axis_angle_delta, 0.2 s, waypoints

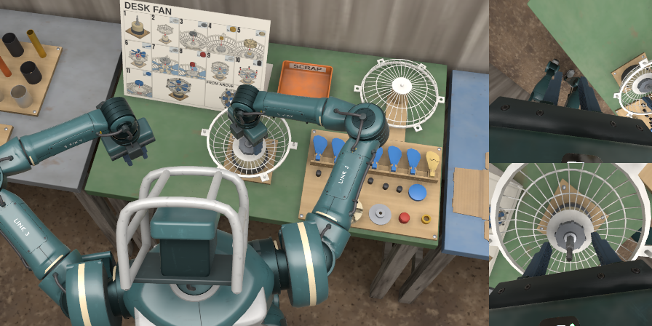R 468 -158 110, 2 0 -100, -88 -47 -2, 69. L 407 125 228, 1 1 -100, 33 -94 0, 29. Base. Camera -296 -85 1574, 43 -3 -90, -15 -99 -4

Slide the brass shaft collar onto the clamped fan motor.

right position: -0.6 -1.0 4.8; rotation: 0.05 0.04 1.00 0.8
left position: 0.0 0.0 0.0
